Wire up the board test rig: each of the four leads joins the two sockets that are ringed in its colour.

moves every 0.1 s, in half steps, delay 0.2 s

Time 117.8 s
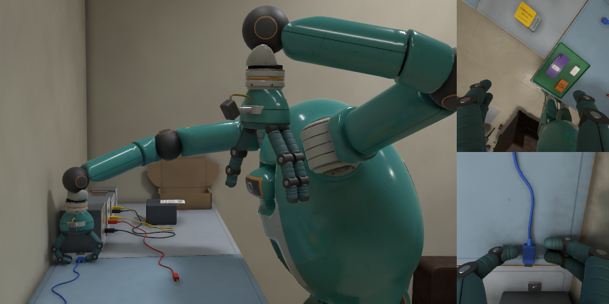C506 R401617606500600500402500482034t500472630i512524631m488524631e460538647 L518535451500600500437500578126t500575645i512426647m488426647e590494449

Rt500503500
hold
R500502500
Rt500505500i500495500m500495500
R500504500
R500506500i500495500m500495500
Rt500503500i500495500m500495500
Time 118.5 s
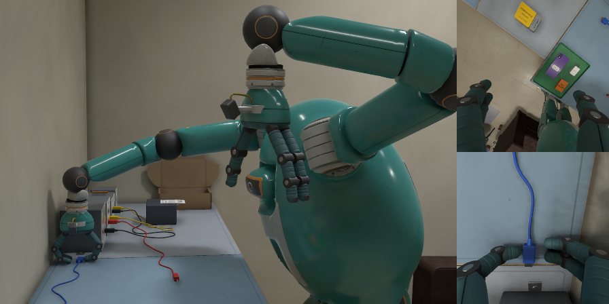C506 R401618606500600500402500482028t500476630i512522631m488522631e460538647 L518535451500600500437500578126t500575645i512426647m488426647e590494449

Ri500495500m500495500
Rt500503500i500495500m500495500
Rt500503500i500495500m500495500
Rt500504500i500495500m500495500
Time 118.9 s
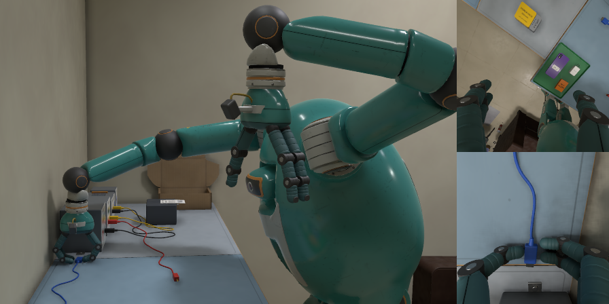C506 R401618606500600500402500482019t500480630i512516630m488516631e460538647 L518535451500600500437500578126t500575645i512426647m488426647e590494449

Rt500499500i500500501m500495500
Rt500503498i500497499m500497499
Rt500513492i500490494m500490494
Rt500507497i500495498m500496498
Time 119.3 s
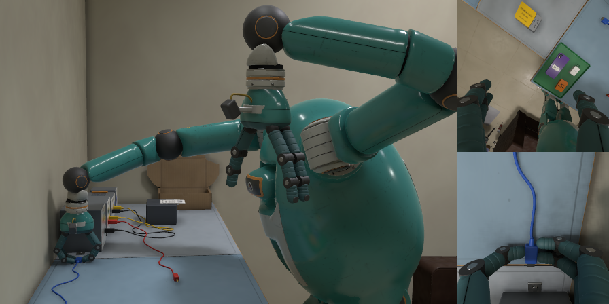C506 R401618606500600500402500482014t500481630i512513631m488512631e460538647 L518535451500600500437500578126t500575645i512426647m488426647e590494449

R502502501t500500501i500500501m500501501
Rt500498501i500502501m500502501
R501500498t500496501i500504501m500504501
R502500496t500495501i500505500m500505500
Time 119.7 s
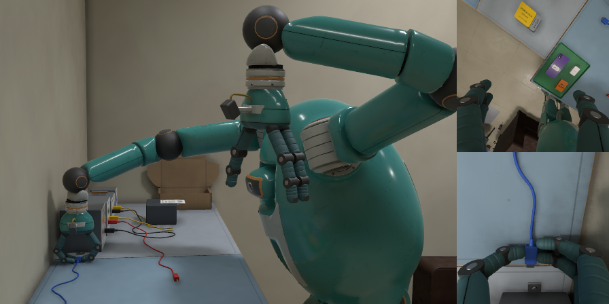C506 R401618606500600500402500482014t500482629i512513630m488512631e460538647 L518535451500600500437500578126t500575645i512426647m488426647e590494449

R502500494t500495501i500505500m500505500e500492496
R502502494t500508500i500495500m500495500
R502504496t500508500i500495500m500495500
hold
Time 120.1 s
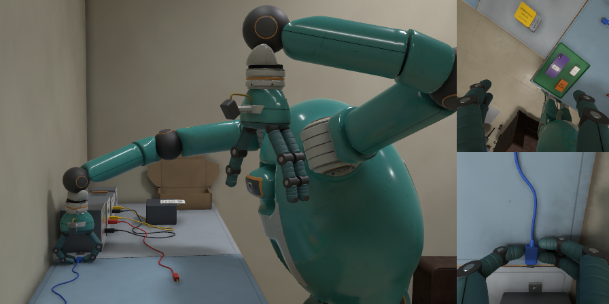C506 R401618605500600500402500482023t500477630i512518631m488517631e460537646 L518535451500600500437500578126t500575645i512426647m488426647e590493449

R500506500t500500499i500495500m500500499
Rt500499500i500495500
Rt500503497i500497498m500496498
Rt500513493i500492495m500488495
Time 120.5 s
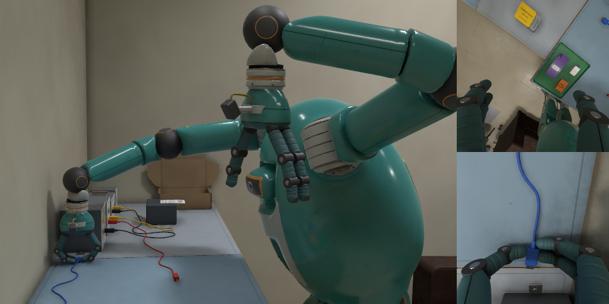C506 R401618604500600500402500482012t500483630i512512631m488514631e460537646 L518535451500600500437500578126t500575645i512426647m488426647e590493449

Rt500522485i500484489m500481489
Rt500523483i500482488m500479487
Rt500523483
Ri500483490
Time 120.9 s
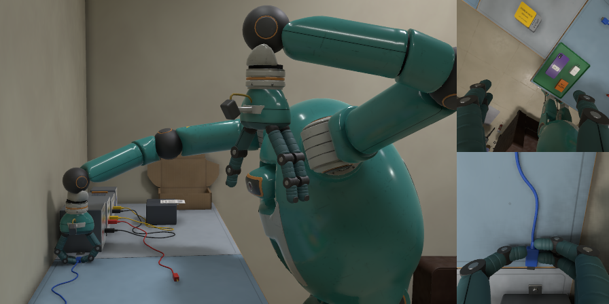C506 R401618604500600500402500482009t500484629i512509629m488513630e460538646 L518535451500600500437500578126t500575645i512426647m488426647e590493449

R506496502t500522485
R513482505m500478487
R525464512500498500500
R542452519500492500500
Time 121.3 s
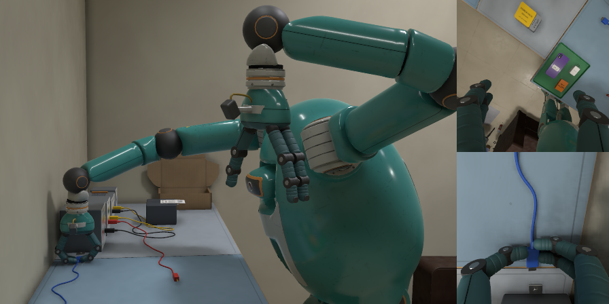C506 R403617605500600500402500482008t500486628i512509629m488513630e460536649 L518535451500600500437500578126t500575645i512426647m488426647e590493449

R560448529498486499500
R569450537499482497500
R573454543501478498500e534456581
R576458546501478498500e538456576
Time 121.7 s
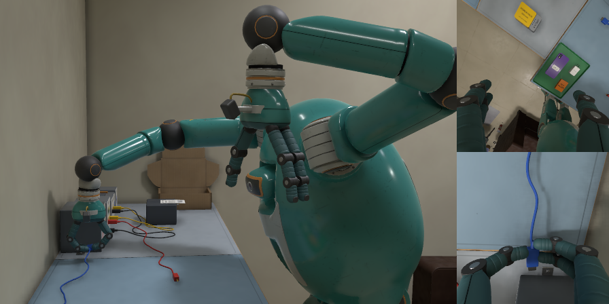C506 R413607610499600500403499475008t500486628i512509629m488513631e464528664 L518535451500600500437499578126t500575645i512426647m488426647e590493449

R579460550499478497500
R579464550499478497500
R578468552501478498500
R578470553501478498500
